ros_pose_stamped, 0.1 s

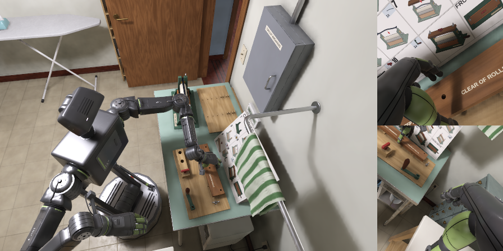R 341 -258 292, 1 0 -100, 82 57 1, 96, tips 15 -12 123, 21 106 124, 4 106 125, -13 107 122, -28 104 102. L 561 200 46, 0 -1 -100, -83 -56 0, 81, tips 15 1 125, 24 -95 126, 6 -95 126, -10 -40 66, -22 -39 60. Base. Camera 595 -357 1212, -17 56 -81, 94 34 3
right_pose: {position: {x: 0.3408, y: -0.2582, z: 0.2916}, orientation: {x: 0.463, y: 0.887, z: 0.002, w: 0.003}}
right_gripper: {position: 0.0960}
right_thumb: {thumb_x: 0.0149, thumb_y: -0.0121, thumb_z: 0.1231}
right_index: {index_x: 0.0211, index_y: 0.1057, index_z: 0.1242}
right_middle: {middle_x: 0.0040, middle_y: 0.1063, middle_z: 0.1253}
right_ring: {ring_x: -0.0125, ring_y: 0.1067, ring_z: 0.1216}
right_little: {little_x: -0.0281, little_y: 0.1044, little_z: 0.1022}
left_pose: {position: {x: 0.5609, y: 0.2001, z: 0.0458}, orientation: {x: 0.884, y: -0.468, z: 0.001, w: 0.003}}
left_gripper: {position: 0.0815}
left_thumb: {thumb_x: 0.0149, thumb_y: 0.0014, thumb_z: 0.1245}
left_index: {index_x: 0.0242, index_y: -0.0947, index_z: 0.1257}
left_middle: {middle_x: 0.0062, middle_y: -0.0953, middle_z: 0.1255}
left_ring: {ring_x: -0.0100, ring_y: -0.0400, ring_z: 0.0659}
left_little: {little_x: -0.0216, little_y: -0.0386, little_z: 0.0596}
base: {forward: 0.0000, left: 0.0000, turn_left: 0.000}

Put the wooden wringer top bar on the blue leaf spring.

right_pose: {position: {x: 0.3407, y: -0.2581, z: 0.2916}, orientation: {x: 0.463, y: 0.887, z: 0.003, w: 0.004}}
left_pose: {position: {x: 0.5607, y: 0.2003, z: 0.0335}, orientation: {x: 0.884, y: -0.468, z: 0.001, w: 0.003}}
left_gripper: {position: 0.0812}
left_thumb: {thumb_x: 0.0149, thumb_y: 0.0008, thumb_z: 0.1244}
left_index: {index_x: 0.0241, index_y: -0.0949, index_z: 0.1256}
left_middle: {middle_x: 0.0062, middle_y: -0.0949, middle_z: 0.1255}
left_ring: {ring_x: -0.0101, ring_y: -0.0402, ring_z: 0.0655}
left_little: {little_x: -0.0214, little_y: -0.0386, little_z: 0.0595}
base: {forward: -0.0001, left: -0.0002, turn_left: 0.000}
